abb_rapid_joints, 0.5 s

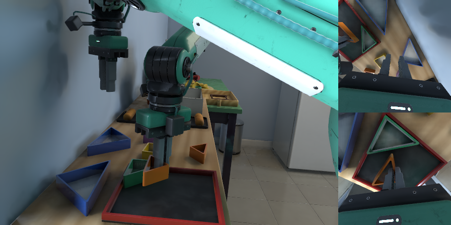R joints 114 11 -111 105 -71 70 -63, 484 38 69, 1 -1 -100, -51 -86 0, 5. L joints 116 3 -108 63 -60 88 -65, 665 -45 206, 0 -1 -100, 86 -50 1, 20. Torso joints 568. Base. Camera 295 572 325, 31 -92 -25, -94 -33 5
T_ROB_R: MoveAbsJ [114.1,10.9,-111.2,105.2,-70.9,69.5,-62.7], vmax, fine, tool0;
T_ROB_R: g_MoveTo 5.1;
T_ROB_L: MoveAbsJ [115.8,2.9,-107.7,62.8,-60.0,87.9,-65.0], vmax, fine, tool0;
T_ROB_L: g_MoveTo 20.3;
Set_torso [568.3];
Set_base [0.0,0.0,0.0];

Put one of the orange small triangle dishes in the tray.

T_ROB_R: MoveAbsJ [112.3,10.4,-112.9,105.8,-73.9,67.6,-61.4], vmax, fine, tool0;
T_ROB_R: g_MoveTo 0.3;
